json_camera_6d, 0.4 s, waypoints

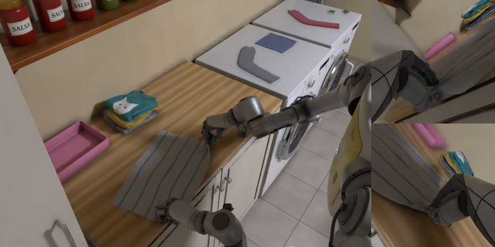R 103 68 1233, -4 66 75, -95 -25 17, 0, tips 19 53 130, 17 64 136, 5 56 132, -11 56 131. L -55 305 1024, -45 49 75, 76 65 2, 20, tips 16 -33 133, 24 -67 133, 7 -71 134, -11 -69 131. Base. Camera 915, 0 -75 -67
{"right": {"position": [0.103, 0.068, 1.233], "rotation": [-0.298, 0.711, -0.637, -0.954, -0.250, 0.167], "gripper": 0.000, "thumb": [0.019, 0.053, 0.130], "index": [0.017, 0.064, 0.136], "middle": [0.005, 0.056, 0.132], "ring": [-0.011, 0.056, 0.131]}, "left": {"position": [-0.055, 0.305, 1.024], "rotation": [0.479, -0.573, 0.665, 0.757, 0.653, 0.018], "gripper": 0.020, "thumb": [0.016, -0.033, 0.133], "index": [0.024, -0.067, 0.133], "middle": [0.007, -0.071, 0.134], "ring": [-0.011, -0.069, 0.131]}, "base": [0.000, 0.000, 0.000]}

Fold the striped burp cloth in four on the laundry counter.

{"right": {"position": [0.103, 0.068, 1.233], "rotation": [-0.299, 0.711, -0.637, -0.953, -0.251, 0.168], "gripper": 0.000, "thumb": [0.021, 0.077, 0.116], "index": [0.022, 0.040, 0.125], "middle": [0.006, 0.051, 0.130], "ring": [-0.011, 0.056, 0.131]}, "left": {"position": [-0.053, 0.302, 1.021], "rotation": [0.479, -0.574, 0.664, 0.756, 0.654, 0.020], "gripper": 0.000, "thumb": [0.016, -0.043, 0.130], "index": [0.024, -0.064, 0.133], "middle": [0.007, -0.069, 0.134], "ring": [-0.011, -0.066, 0.131]}, "base": [0.000, 0.000, 0.000]}
